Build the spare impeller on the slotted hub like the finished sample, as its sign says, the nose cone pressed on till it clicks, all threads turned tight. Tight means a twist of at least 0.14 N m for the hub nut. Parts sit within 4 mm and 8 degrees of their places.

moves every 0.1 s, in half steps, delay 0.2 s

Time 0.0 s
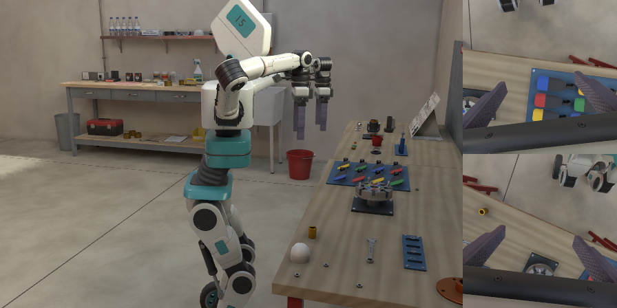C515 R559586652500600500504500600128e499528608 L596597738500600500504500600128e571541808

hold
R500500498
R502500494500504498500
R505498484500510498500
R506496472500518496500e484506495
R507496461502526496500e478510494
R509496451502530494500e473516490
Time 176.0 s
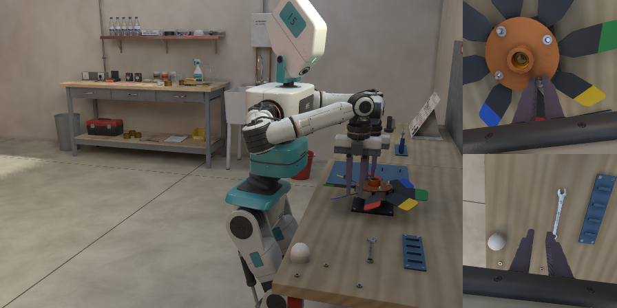C515 R590614571500600500595500468023e518568567 L632635673500600500413500549012e652570745

L504500500502614500500
L504500500500614500500
L506500500500614500500
L506500500500616500500
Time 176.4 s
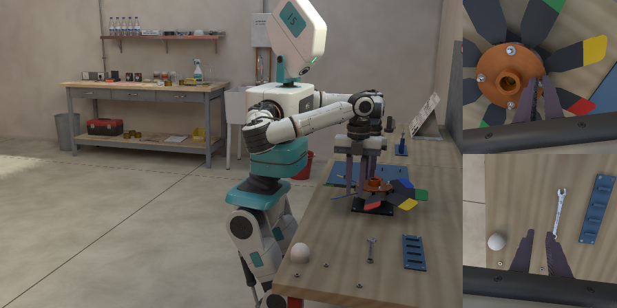C515 R590614571500600500595500468023e518568567 L632635673500600500482499598012e652570745

L506500500498616498500
L504500498498614498500
L504500498500614500500
L504500498500606500510
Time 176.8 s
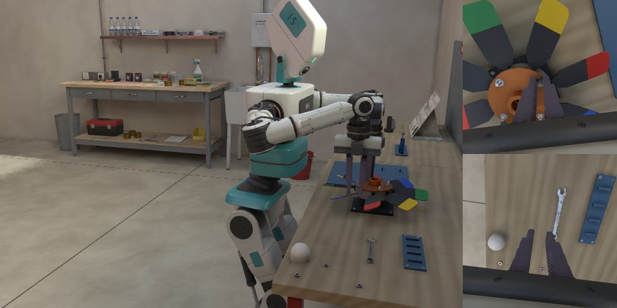C515 R590614571500600500595500468023e518568567 L632635673500600500564500577012e652571745

L504500498498566498507e500492500
L504500498498524498500
hold
L500500500500492500500
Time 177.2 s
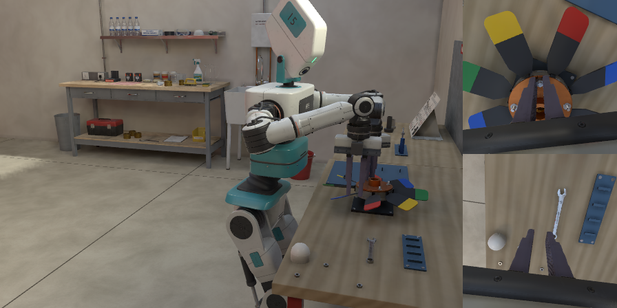C515 R590614571500600500595500468023e518568567 L632635673500600500599500517020e652570745

L500500500500450500500
L500500500500408500500
L500500500500388500500
L500500500500386500500
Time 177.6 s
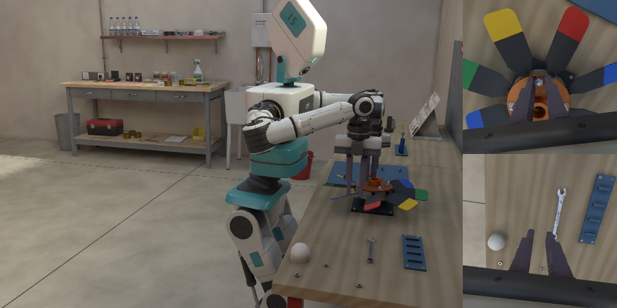C515 R590614571500600500595500468023e518568567 L633635673500600500595500530019e652570745

L500502500500386500500
L500502500500384500500
L500500500500384500500
L500500500500386500500
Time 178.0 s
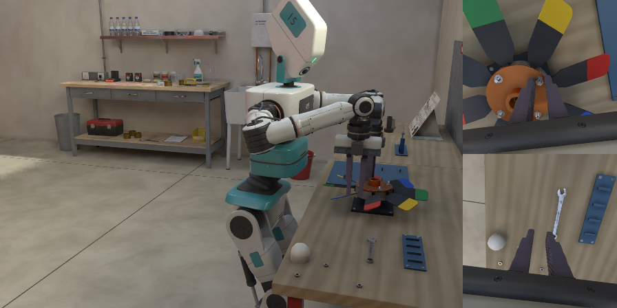C515 R590614571500600500595500468023e518568567 L633636673500600500540500592019e652570745

L498500500500386500500
L498500500500384500500e502492502
L500500500500384500500
L502500500500384500500
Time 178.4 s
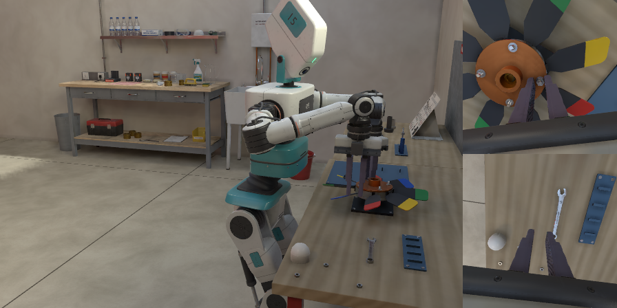C515 R590614571500600500595500468023e518568567 L633636673500600501456500590019e652571745

L500500500500386500500
L500500500500386498500
L500500500500384498500
L500500500500384500500
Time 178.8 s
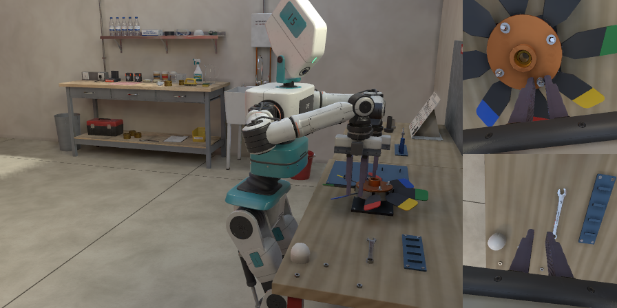C515 R590614571500600500595500468023e518568567 L633636673500600500403500523019e652570745

L500500500500386500500
L500500500500386500500
L500500500500386500500
L500500500500384498500
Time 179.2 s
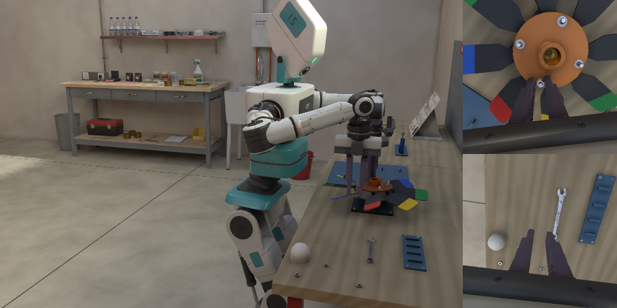C515 R590614571500600500595500468023e518568567 L633636673500600500420500441019e652570745

L500500500500384498500
L500500500500386500500
L500500500500386500500
L500500500500392500481e500494498
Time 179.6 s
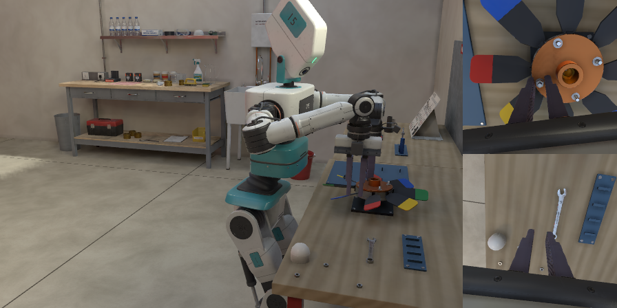C515 R590614571500600500595500468023e518568567 L633636673500600500494500400019e652571745

L500500500500434500500
L500500500500476500500
hold
hold
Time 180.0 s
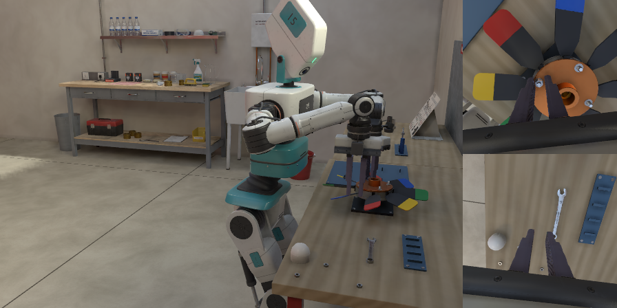C515 R590614571500600500595500468023e518568567 L633636673500600500561500421019e652570745

hold
hold
hold
L502500498500550500500
L502500498500598500500
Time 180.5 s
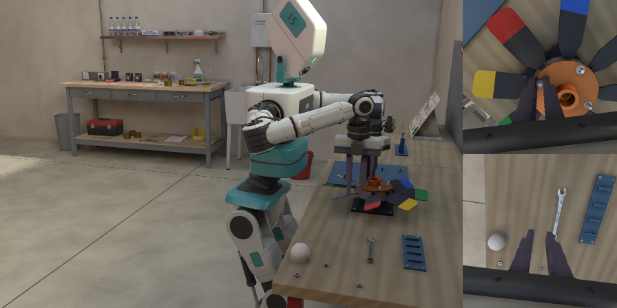C515 R590614571500600500595500468023e518568567 L632636673500600501563501422012e652570745

L502500498498614500500
L502500498498616500500
L502500498500616500500
L502500500500616500500
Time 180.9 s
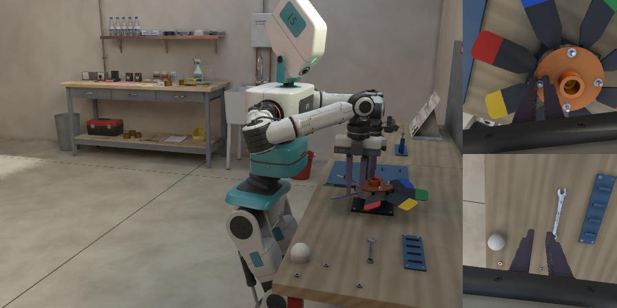C515 R590614571500600500595500468023e518568567 L632636673500600500510500401012e652570745

L502500500500616500500
L502500500500614500500
L502500500500614500500
L502500500500616500500
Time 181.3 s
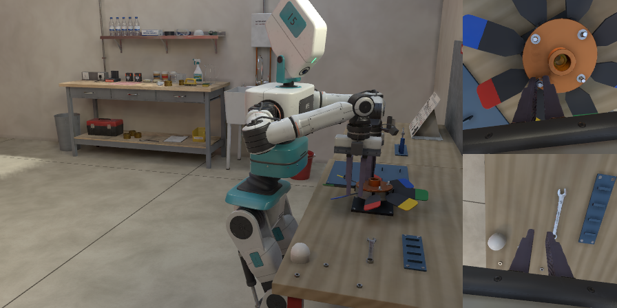C515 R590614571500600500595500468023e518568567 L632636673500600500430500429012e652571745

L502500500500616500500
L502500502500614500500
L504500502500614500500e500492500
L504500502500614500500
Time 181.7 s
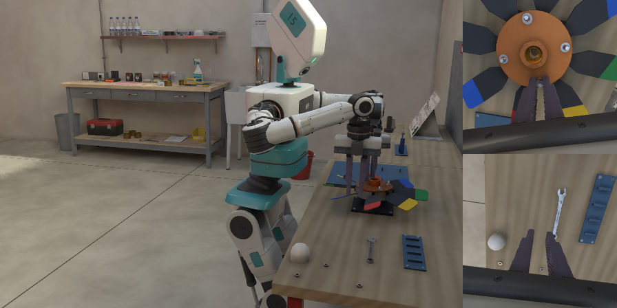C515 R590614571500600500595500468023e518568567 L632636673500600500400500508012e652571745

L504500502500614500500
L504500500500616500500
L504500500500616500500
L504500500500614500500
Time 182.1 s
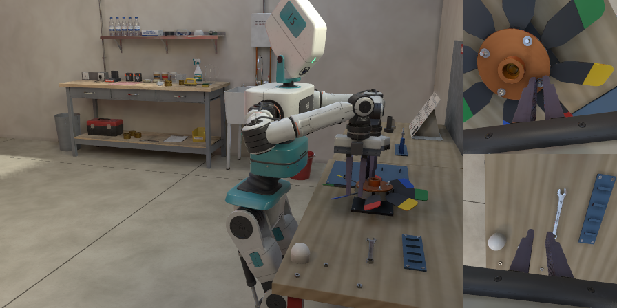C515 R590614571500600500595500468023e518568567 L632636673500600500442500581012e652570745

L506500500500614500500
L506500500500614500500
L506500500500614498500
L504500498500614498500
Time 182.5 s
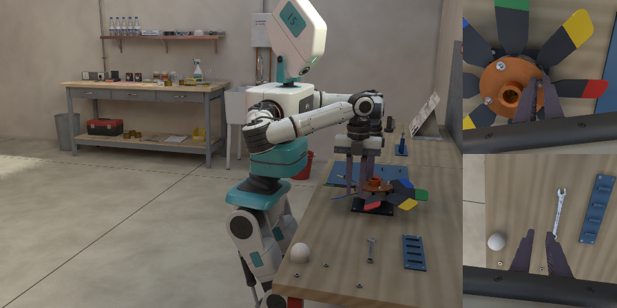C515 R590614571500600500595500468023e518568567 L632636673499600500525500597012e652571745

L504500498500616498500
L504500498498608498510
L504500498498566500507
L504500498500522500500
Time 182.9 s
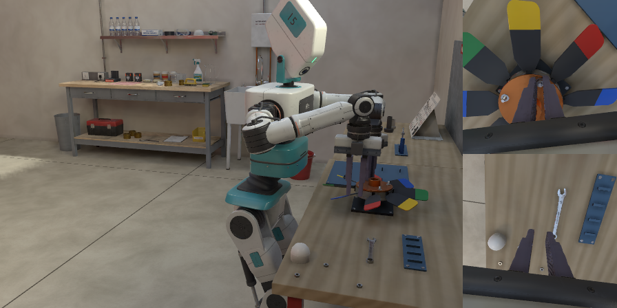C515 R590614571500600500595500468023e518568567 L632636673500600501590500543012e652571745

hold
L500500498500492498500
L500500500500452498500
L500500500500408500500e502492502
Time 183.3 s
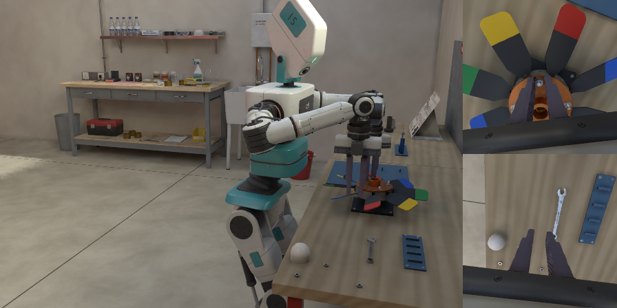C515 R590614571500600500595500468023e518568567 L633636673500600501599500515019e652571745

L500500500498388500500
L500498500500386500500
L500498500500386500500
L500500500500384500500
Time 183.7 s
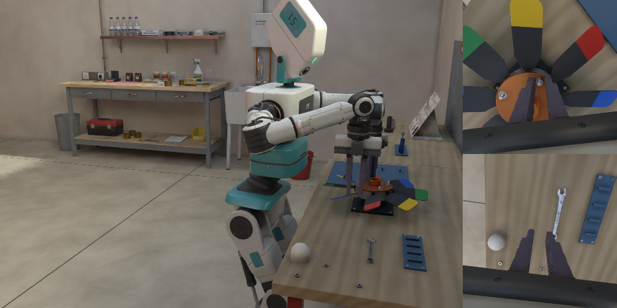C515 R590614571500600500595500468023e518568567 L633636673500600500575500566019e652570745

L500500500500384500500
L500500500500386500500
L498500500500386500500
L500500500500384500500
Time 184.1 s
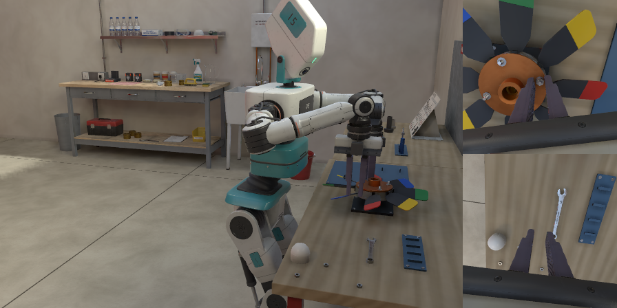C515 R590614571500600500595500468023e518568567 L633636673500600500497500600019e652570745

L500500500500384500500
L500500500500386500500
L500500500500386498500
L500500500500384498500
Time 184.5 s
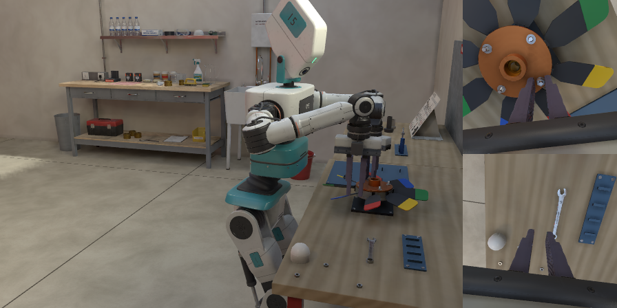C515 R590614571500600500595500468023e518568567 L633636673500600501422499562019e652570745

L500500500500384500500
L500500500500386500500e502492502
L500500500500386500500
L500500500500384498500
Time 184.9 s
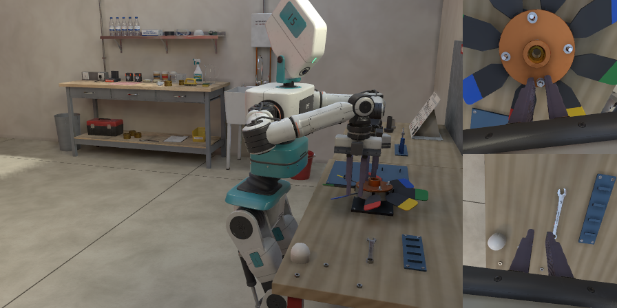C515 R590614571500600500595500468023e518568567 L633636673500600501402500480019e652571745

L500500500500384498500
L500500500500386500500
L500500500500386500500
L500500500500384500500
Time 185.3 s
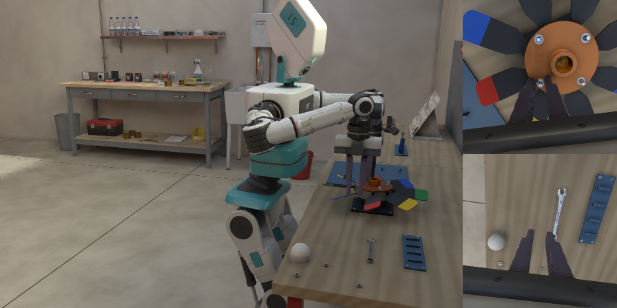C515 R590614571500600500595500468023e518568567 L633636673500600500452501412019e652570745

L500500500500384500500
L500500500500394500481
L500500500500434500500
L500500500500476500500
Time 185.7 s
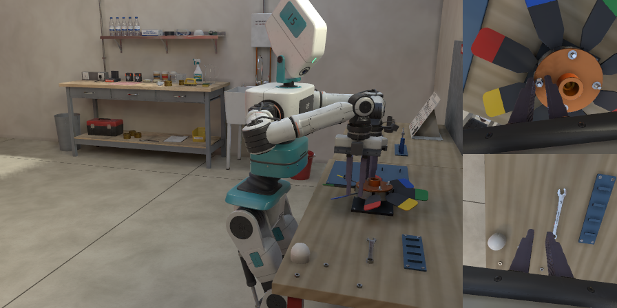C515 R590614571500600500595500468023e518568567 L633636673500600500537500407019e652570745

hold
hold
L502500498
hold
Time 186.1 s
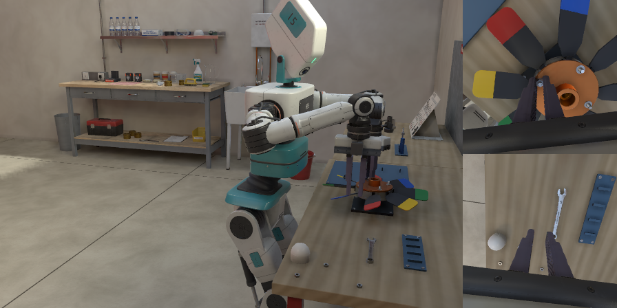C515 R590614571500600500595500468023e518568567 L632636673500600500563501422012e652570745

hold
L502500498500550498500
L502500498500598500500
L502500498500614500500
L502500498498614500500
L502500498498616500500
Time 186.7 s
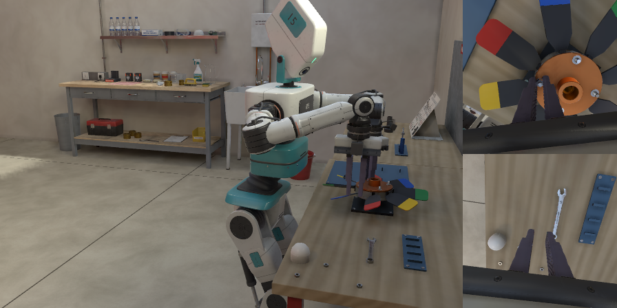C515 R590614571500600500595500468023e518568567 L632636673500600501531501405012e652571745

L502500500498616500500
L502500500500614500500
L502500500500614500500e500496500
L502500500500616500500
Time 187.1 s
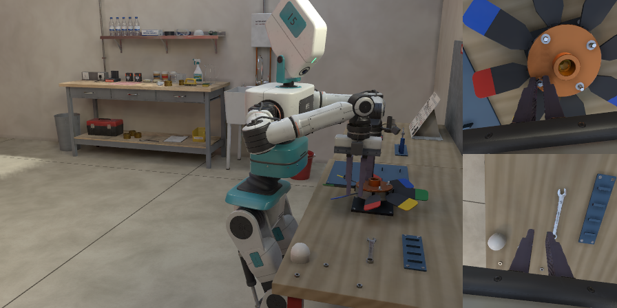C515 R590614571500600500595500468023e518568567 L632636673500600500447500415012e652571745

L502500500500616500500
L502500500500614500500
L502500500500614500500
L504500500500616500500
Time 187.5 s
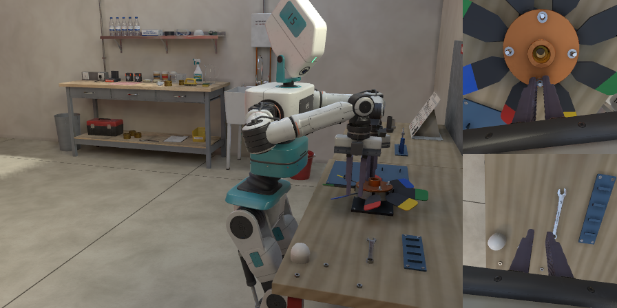C515 R590614571500600500595500468023e518568567 L632636673500600500401500486012e652570745

L504500500500616500500
L504500500500614500500
L504500500500614500500
L504500500500614500500
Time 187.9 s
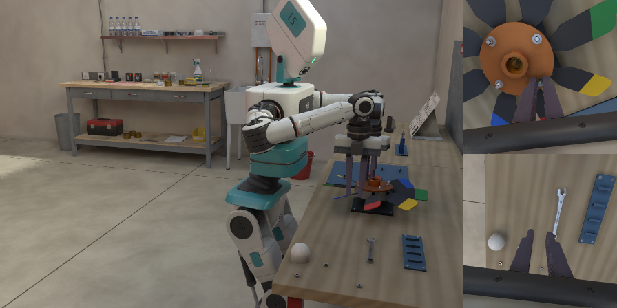C515 R590614571500600500595500468023e518568567 L632636673500600500426500567012e652571745

L504500500500614500500
L504500500500616500500e500492498
L504500500500616500500
L504500500500614500500
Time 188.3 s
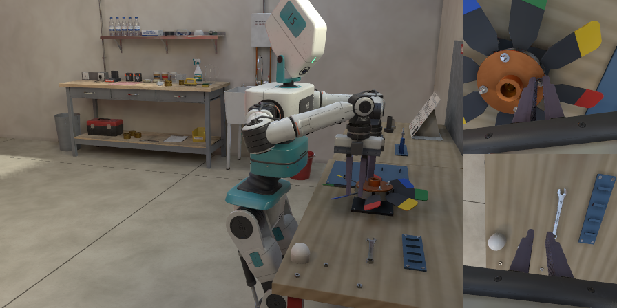C515 R590614571500600500595500468023e518568567 L632636673500600500503500600012e652571745

L504500498500614500500
L504500498500614500500
L504500498498606500510
L504500498498566500507
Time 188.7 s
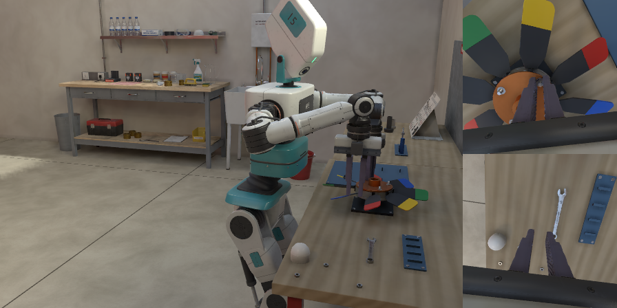C515 R590614571500600500595500468023e518568567 L632636673500600501579500562012e652570745

L504500498500524498500
hold
L500502500500492500500
L498500500500452500500
